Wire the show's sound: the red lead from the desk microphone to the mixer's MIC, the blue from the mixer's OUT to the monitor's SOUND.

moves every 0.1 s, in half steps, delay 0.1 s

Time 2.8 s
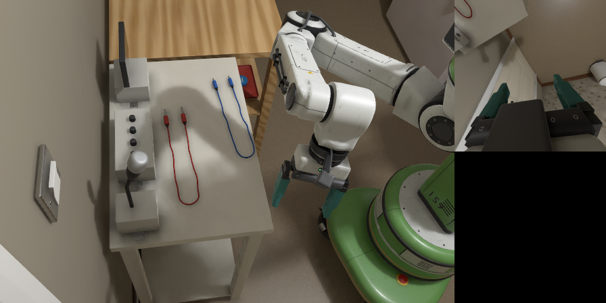C557 R550687342484593466598513487094e553663438

hold
B502500495
B506500481
B510500464
B514499450
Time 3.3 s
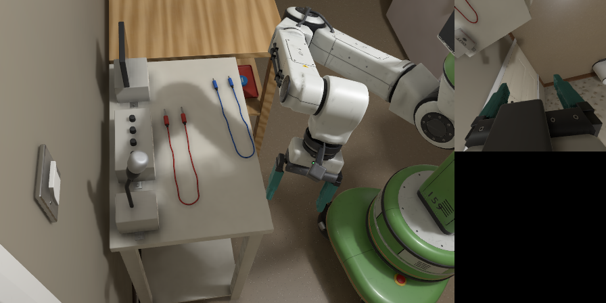C557 R544687350481593467597513481094e553663446

B517499441
B518499439
B517499442
B514499451
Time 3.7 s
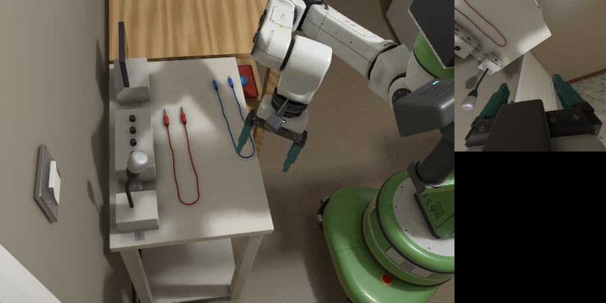C557 R529687376476593471593513464094e555663469

B510500466
B505500483
hold
hold
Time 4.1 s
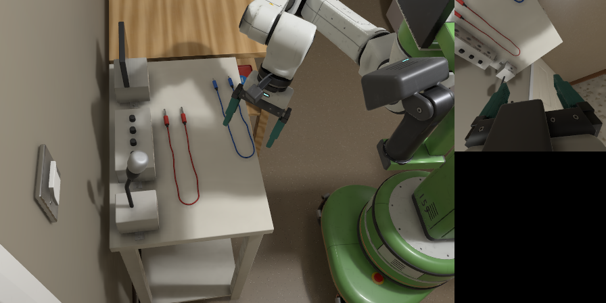C557 R525687386474593473590513459094e557663477

hold
hold
hold
R503498498487506487500 B500500500
R505498497476512475500
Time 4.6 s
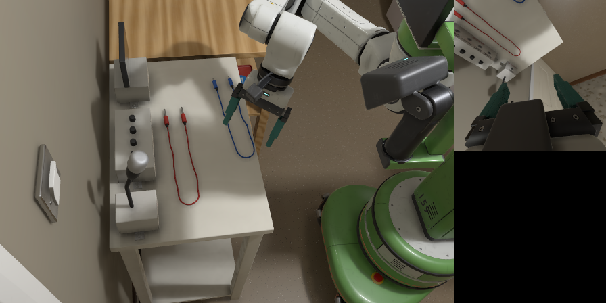C557 R525687386475593472590512458094e557664477

R506498498471516467500
R507498496470516465496
R507498496467518462500
R507496496464520457494
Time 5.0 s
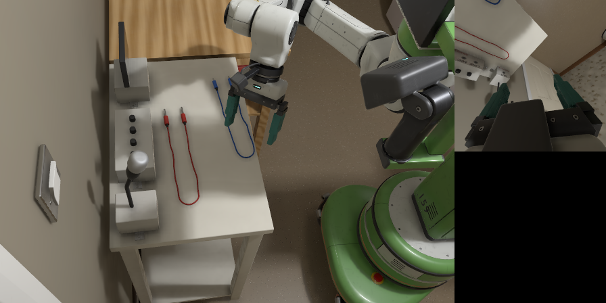C557 R526687385493589454584480449094e562675477

R508494497462524450500
R508492497463524443500
R506492498464526438500
R504492499464526435495
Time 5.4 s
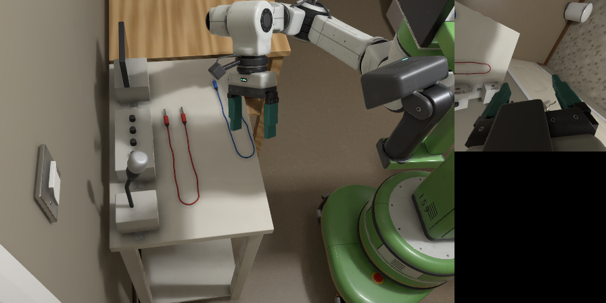C557 R527685385517569429553433448088e568688475

R506490501466526431500
R504490502470524429497
R501492504473522427500
R499492506476522427496
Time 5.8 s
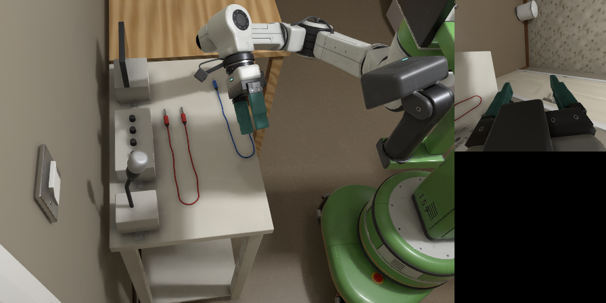C557 R528684385529542414509409459080e575699472

R496494508482522426500
R494496509485520423495
R491498511490522423500
R488502515495524424494
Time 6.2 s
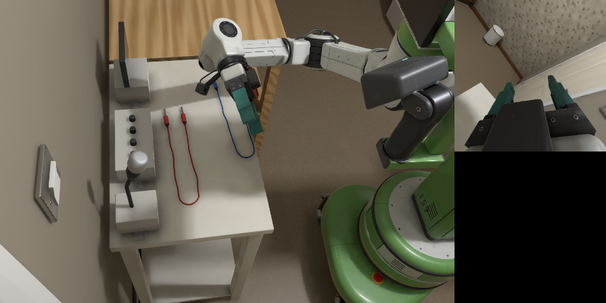C557 R526683387529511405447419475071e582705470

R483508518500528428500
R480514520506532429494
R475518524511540433500
R472522526512548439494
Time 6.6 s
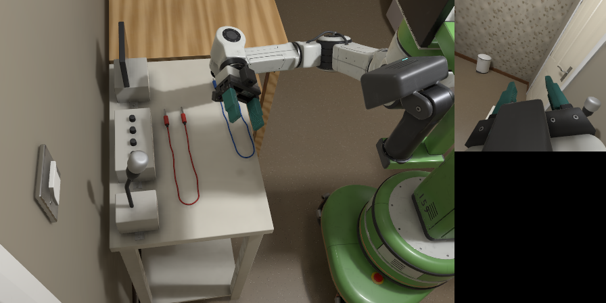C557 R523685391513503401413453487059e594704474

R465528528512558446500
R462532530510564453493
R458532535505570461500
R456532539499574469494e587490498
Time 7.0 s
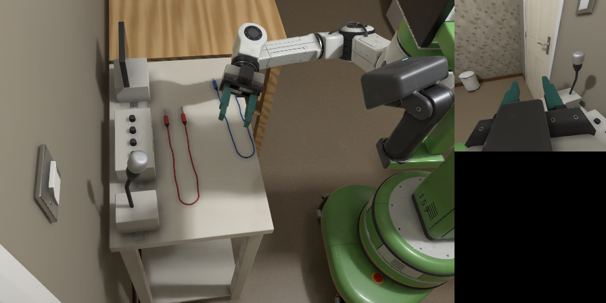C557 R515691397473513405404488525046e611698478

R457534543491578475500e584502485
R455536544482578481493e570504483
R453538548476576485500
R450542552471574488496
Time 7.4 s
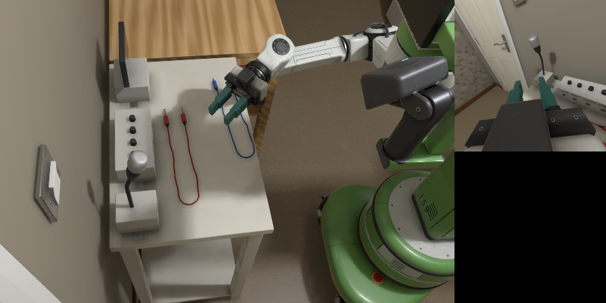C557 R506698406429515431431509572032e625698475

R450548555464570485500
R449552553459566482500
R449558553461562473500
R453562553461558463500
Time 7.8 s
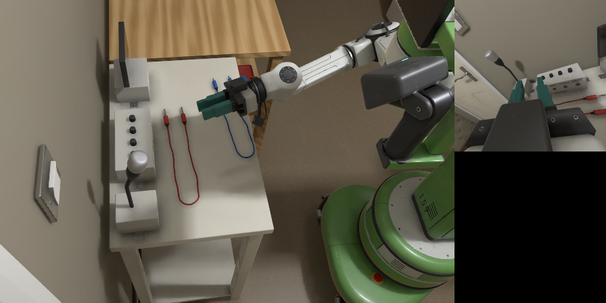C557 R495708417406512469476537590028e618694479

R458564549465554451500
R464564543468552444500
R471562536475548440500e379440520
R477556530479546439500e375436511
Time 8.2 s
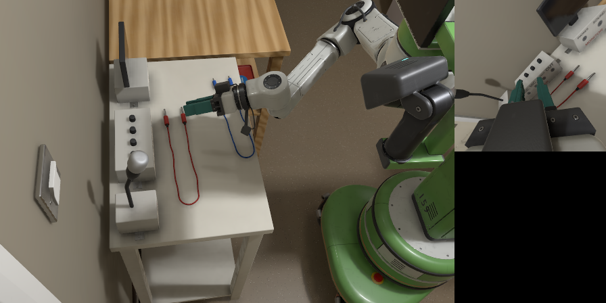C557 R486723428411546503532558575028e597683485

R480550528483546437500e373434500
R484544523487546437500e375438489
R490538518491544439500e383444479
R493532514493540442500e392452471
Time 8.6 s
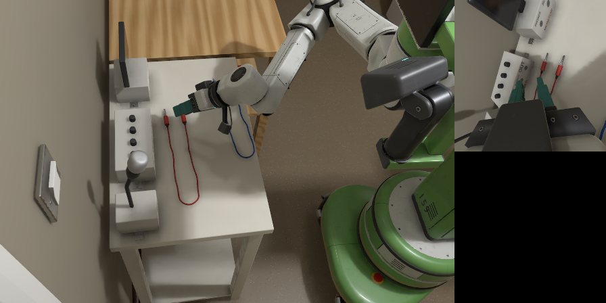C557 R483732434439577519572544554028e573671483

R494526513496536447500e403462466
R496520512500532452500
R499516510500530457500
R500512507502526463500
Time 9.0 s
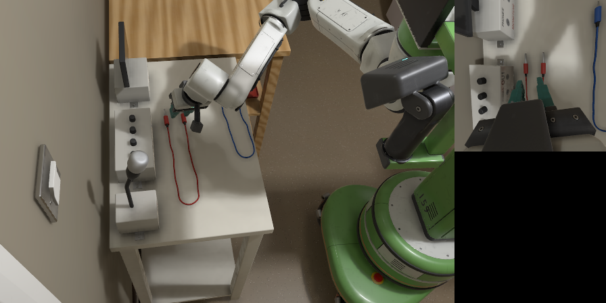C557 R482737437477593529594514532028e555665476

R501508504502514477500
hold
hold
R499498498500500500500
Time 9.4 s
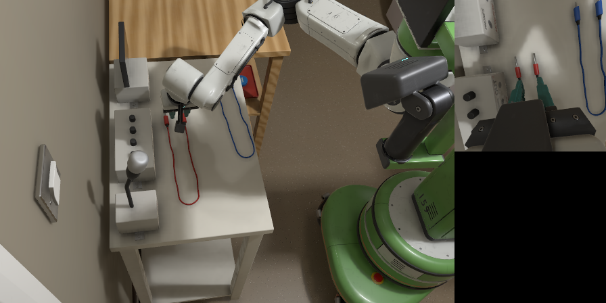C557 R482739438492595531597500523028e551664473

hold
hold
R489508505500502500500
R476518511
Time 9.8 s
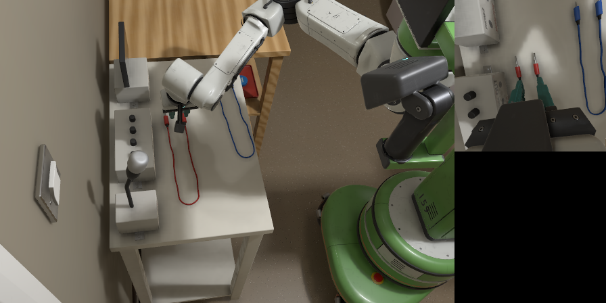C557 R481739438493595531597500523028e550665473

R466526513e480508484
R461530514500502500500
R467534512
R478536507
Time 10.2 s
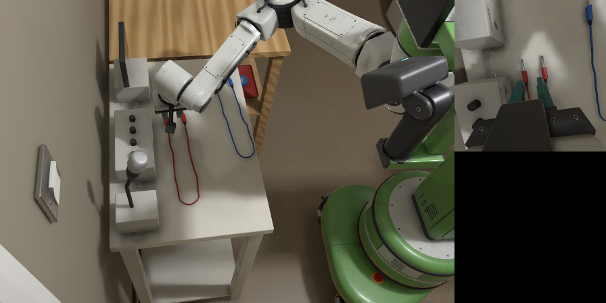C557 R474745440494595531598500521028e546668469

R489534505
R496532501
R500528500
R501522502e501510497
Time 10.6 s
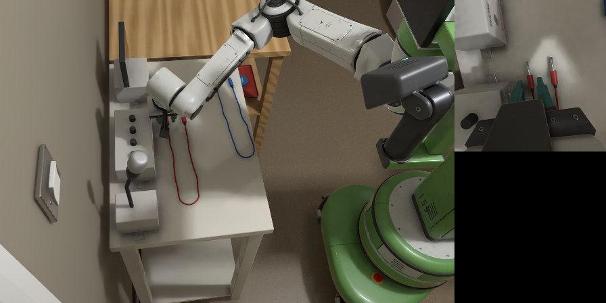C557 R472752441494595531598500521028e545672467

Re499502498
R502504499
hold
R500500500500500500472
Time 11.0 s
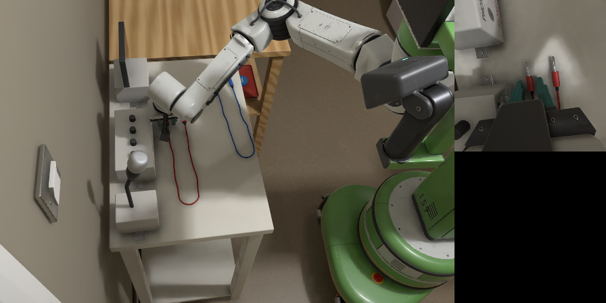C557 R473754441493595531598500521028e545673467

hold
hold
hold
hold
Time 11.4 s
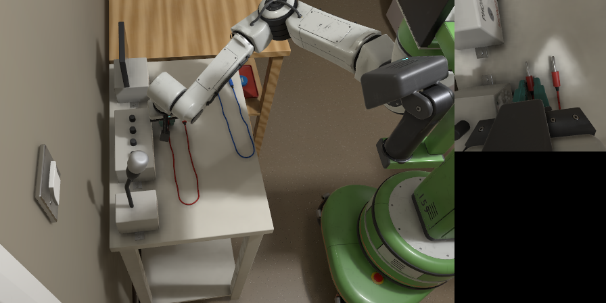C557 R472754441493595531598500521013e545673467

hold
hold
hold
R507480500
R515462497500498500500
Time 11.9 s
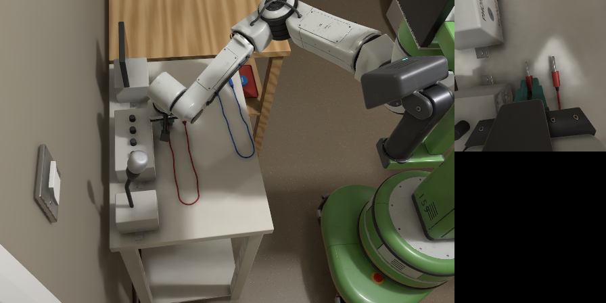C557 R473753441493595531598500521012e546672467

R523452477500484500500
R529454450500468500500e506468513
R529470421500452500500e499472506
R529490402499440498500e489486495
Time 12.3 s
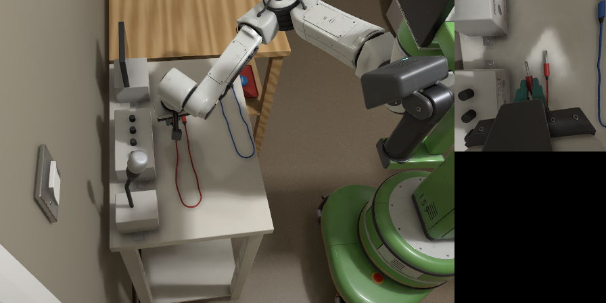C557 R478744432486595529591500541012e547666470

R528500390499436498500e481496486
R528500390500436500500e476494482
R527502389500436500500e471492478
R527502391500434500500e468494473
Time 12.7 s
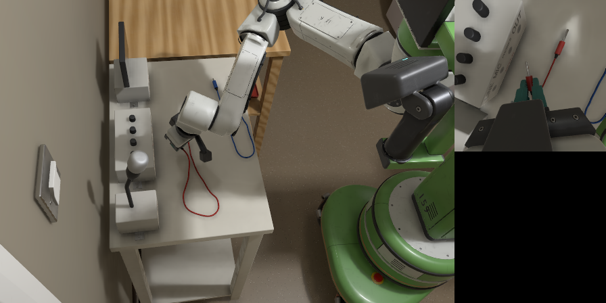C557 R484745409475595520562500578012e543665467

R528500390500434500500e470500472
R530500389500434500500e465500465
R529500388500436500500e460494462
R527502391500438500500e459496455
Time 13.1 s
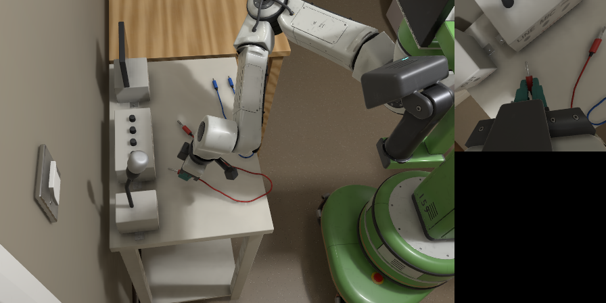C557 R491745385468595507519499598012e535664459

R514504402497444499500e462494458
R498506417497454499500
R481506450500472500500
R473504477
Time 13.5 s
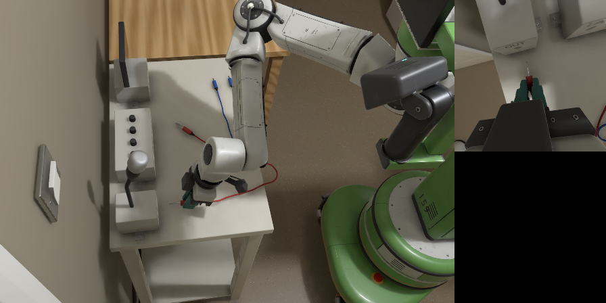C557 R491746369468595496486500599012e528664450

R479502494
hold
R498500501
hold
hold
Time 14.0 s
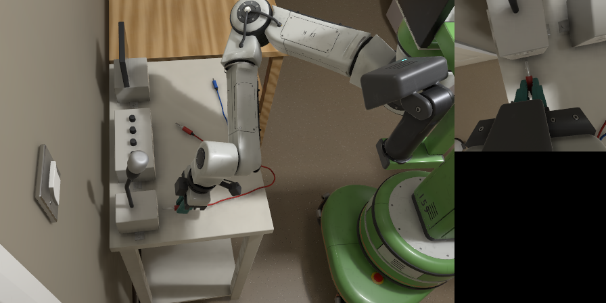C557 R488747368468595496486500599012e527664449

R491500501499498498500
R482500502
R481498500
R483498499
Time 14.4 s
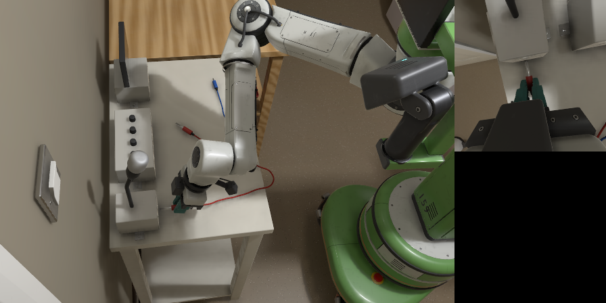C557 R486747368469595495485500599012e527664449

R482500498
R476500497e491494487
R472500497e490492485
R466498496
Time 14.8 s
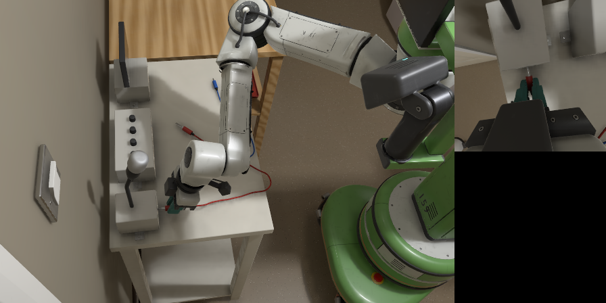C557 R481747367469595495485500599012e525662447

R466498496
R463498495
hold
hold
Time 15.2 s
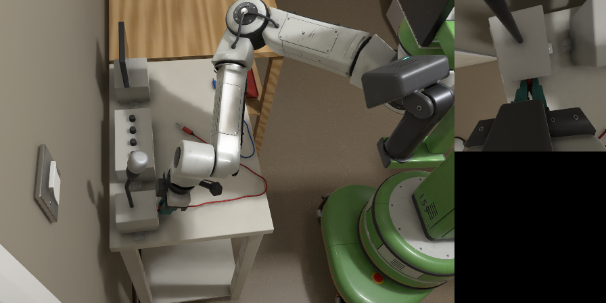C557 R478747367470595495485500599012e524662445

R496498501
R501498502
R503498501
R503498501
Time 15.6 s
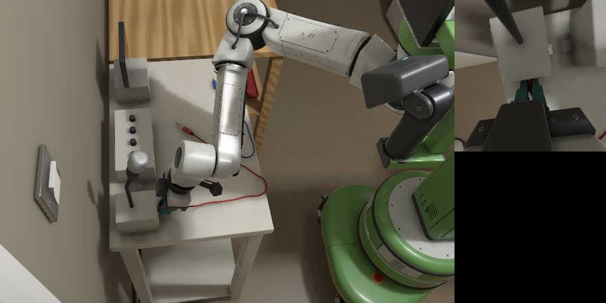C557 R478747367469595495485500599012e525663445

hold
hold
R503498501500500500510
hold
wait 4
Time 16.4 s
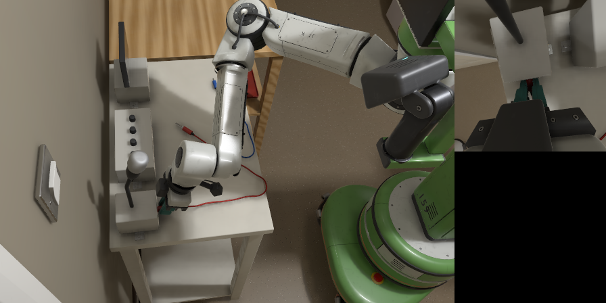C557 R478747367469595495485500599022e525663446

hold
hold
R506480501
R512460507e503468512
R518448531500510500500e514458529
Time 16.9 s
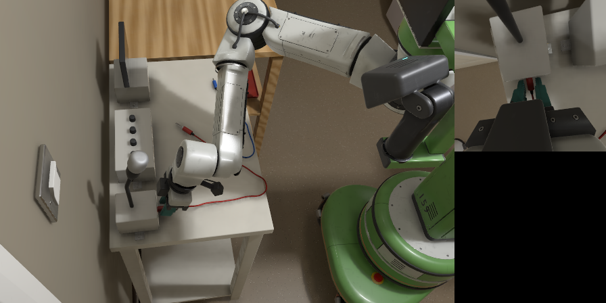C557 R479744367468595495485500599022e525660447

R524450561500520500500e529460548
R522472595500532500500
R523498622501540497503
R521510633499544498500e570504574
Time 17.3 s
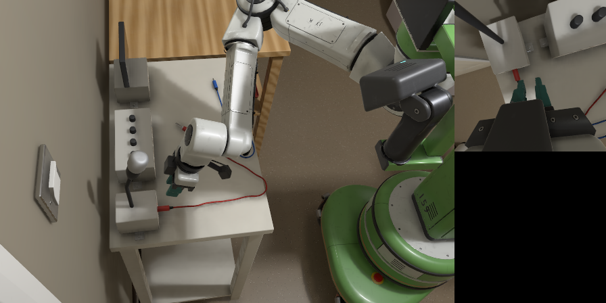C557 R483737382468595500502500600022e535656460

R522514634500546500504e575500570
R522514634500546500500e575500563
R523514633502544499500e575506556
R520510621502542499500e574502550
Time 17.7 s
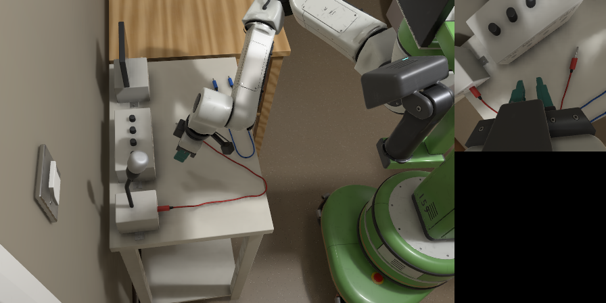C557 R487740410470595510534501594026e551656474

R519508605500536500500e560498537
R513508578500526500500
R508502552500518500500
R505500526
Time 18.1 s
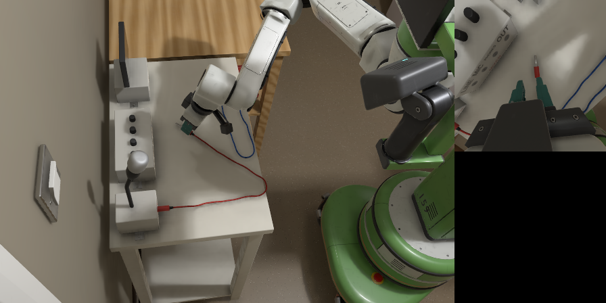C557 R490741430474595517555501584026e561656480

hold
R500500500
hold
hold
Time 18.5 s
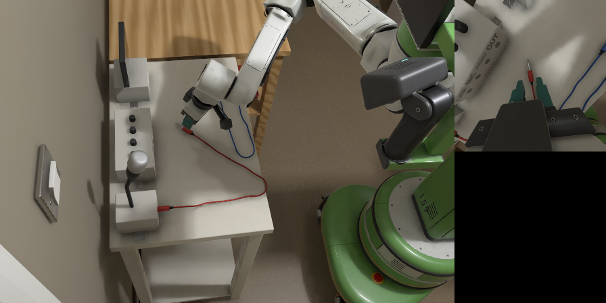C557 R491741432474595517557501582026e561656480

R498516501
R495534503502502499500
R492548506
R492550506e493532493
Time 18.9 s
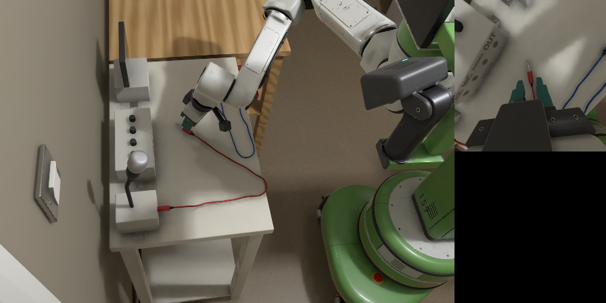C557 R490746433475595518558500582026e560661479

R497544502e496528493
R497530499e497520495
R500516500e498512497
hold
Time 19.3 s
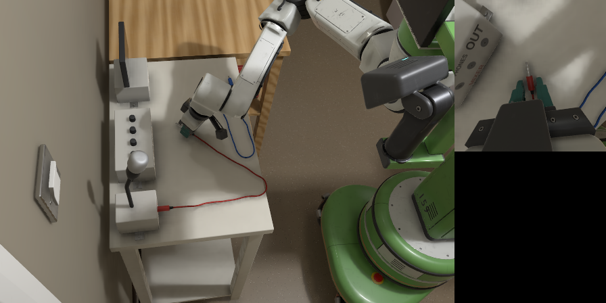C557 R489754433475595518558499582026e559665478

hold
R500498500500500500474
hold
hold
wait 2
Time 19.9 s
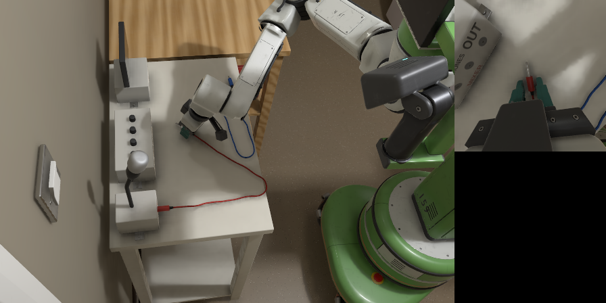C557 R489754433475595518558499582020e559665478

hold
hold
hold
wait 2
R500482500
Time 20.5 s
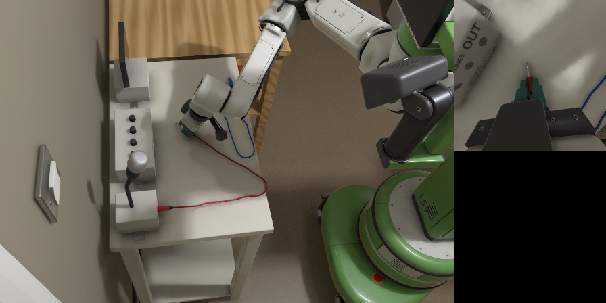C557 R489754433475595518558499582012e559665478

R501464497498498501500
R498454487500484500500
R497456473500466500500e494454502
R497470459500450500500e489458498
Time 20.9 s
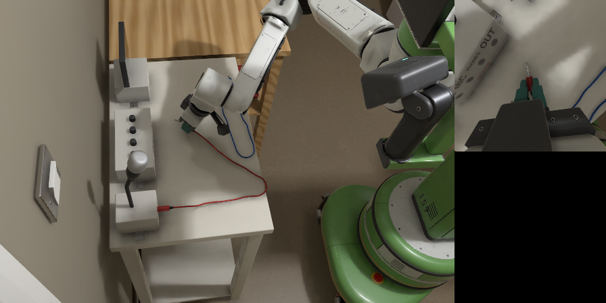C557 R489746430472595515547500588012e560658479

R497488452500442500500e491472497
R495498448499438498500e489480495
R493502449499438498500e479478490
R484504453500446500500e471480485
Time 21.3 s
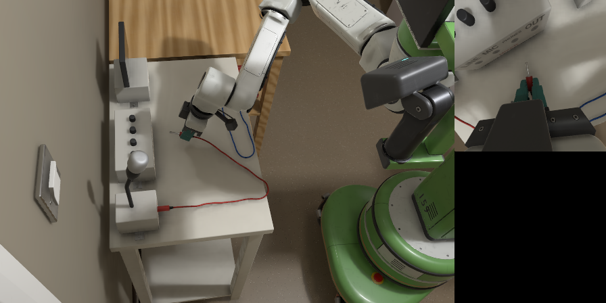C557 R487745419469595500500500600012e556653478

R475506462500456500500
R469508475500474500500
R470506487
R479502494
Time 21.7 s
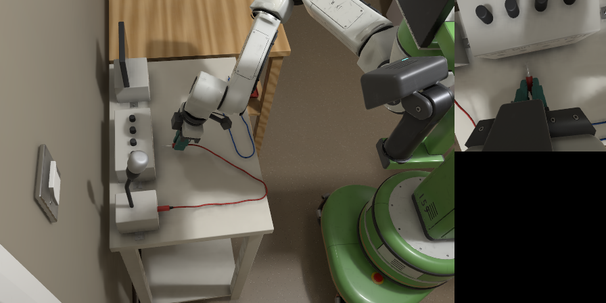C557 R482746414470595496485500599012e550652474

R492500498
hold
hold
R493498500
R484498498498498501500
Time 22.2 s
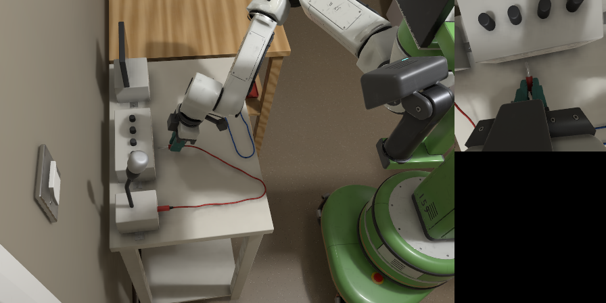C557 R480746414469595496485500599012e550652473

R481500496
R483500497500500500500
R482498498
R476498497e480490487
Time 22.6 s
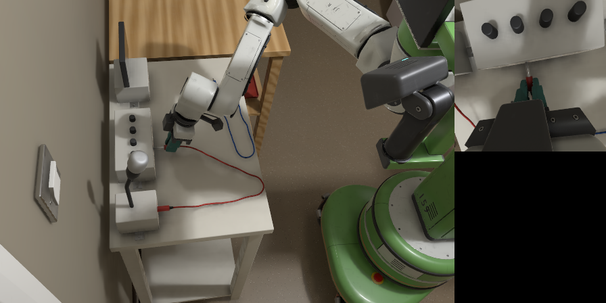C557 R477747413469595495484500599012e547652472

R471500495e477494484
R468498495
R471498495
R466498496
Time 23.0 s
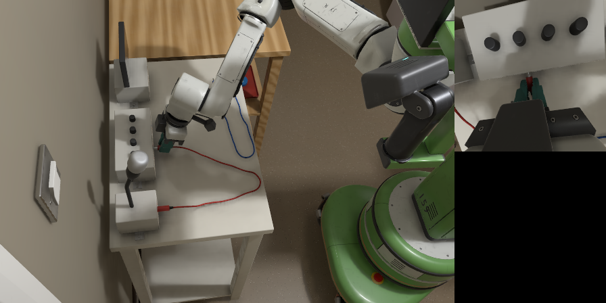C557 R473747413471596495484500599012e543651469

R476498497
hold
R496498501
R503498501
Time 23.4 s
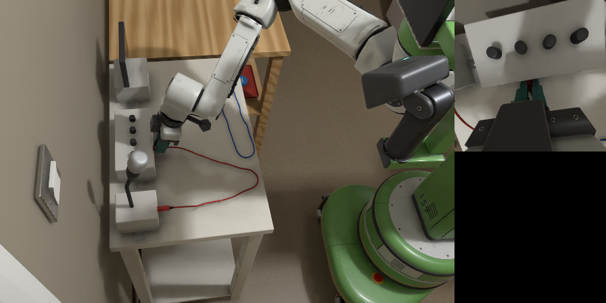C557 R470747412471596495484500599012e543651468

hold
R503498501
hold
hold
R503498501500500500510
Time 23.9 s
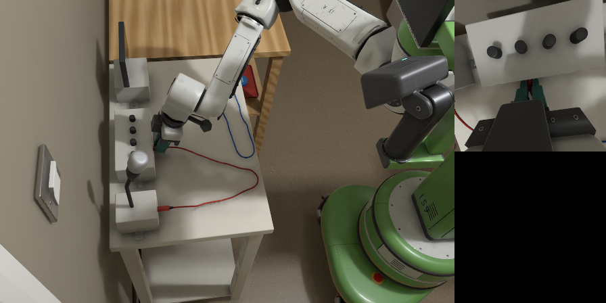C557 R470747412469595495484500599012e543652469

hold
hold
hold
hold
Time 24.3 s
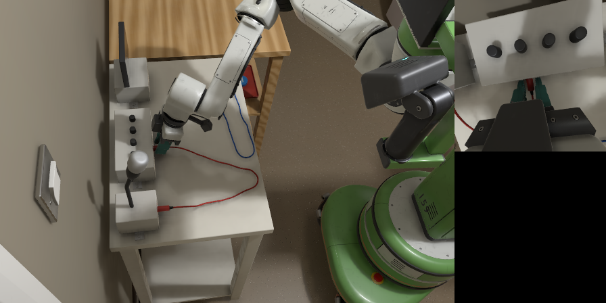C557 R471746413469595495484500599022e544652469

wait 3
R504480499
R512460504500502500500
R527448526500514500500e527454518
R540452550500530500500
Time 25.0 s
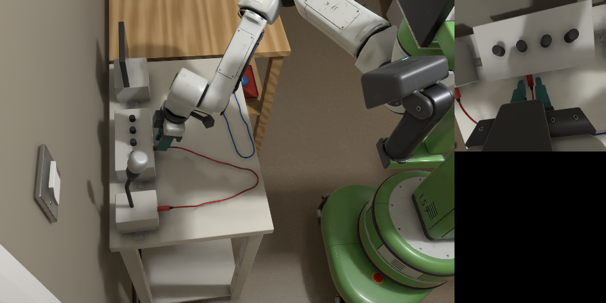C557 R473740415469595496488500599022e547647471

R549470578500550500500
R556494600500564500503
R558510610500570500500e574516542
R559512612500572500500e573514538
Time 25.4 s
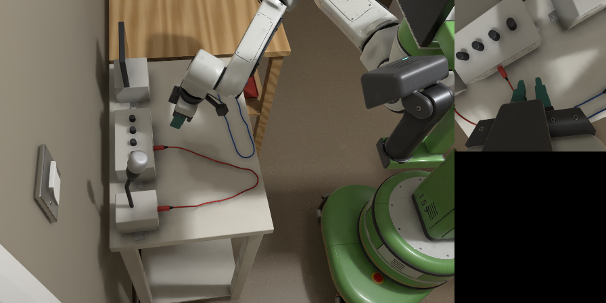C557 R484737434470595509530500595022e561646480

R561510611500572500500e573510534
R563510610501572502500e568510527
R563512610501572502500
R562510608500570500500
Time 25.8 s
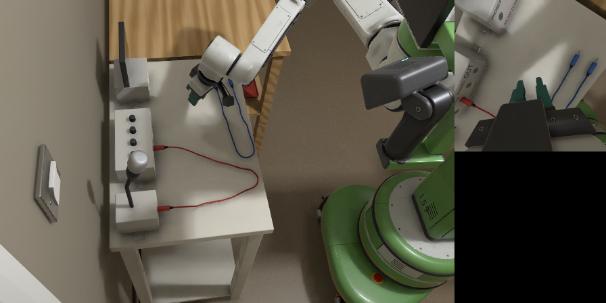C557 R497739457478595523574501567025e576649486

R556508600502564499500e553510515
R548508583502556499503e541506511
R535506561502542499500e527504508
R524504539500528500500e518502505
